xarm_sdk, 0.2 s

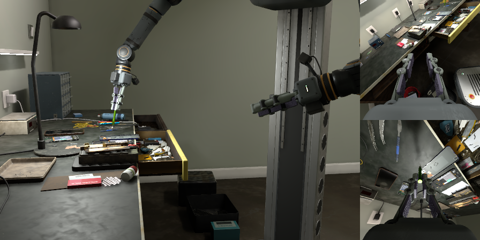R 226 -662 880, 28 -1 -96, 4 100 0, 9. L 436 85 958, 16 -91 -37, -95 -4 -31, 32. Camera 1249 440 1081, -79 -59 -17, -60 80 0
right.set_servo_cartesian([226.5, -661.9, 879.7, -179.9, 16.1, 177.9])
right.set_gripper_position(72)
left.set_servo_cartesian([435.8, 85.3, 958.3, -140.0, -60.8, -123.8])
left.set_gripper_position(260)

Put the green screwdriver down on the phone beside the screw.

right.set_servo_cartesian([208.8, -668.2, 869.0, -179.8, 20.6, 177.9])
right.set_gripper_position(0)
left.set_servo_cartesian([435.6, 85.3, 958.4, -139.9, -60.8, -123.8])
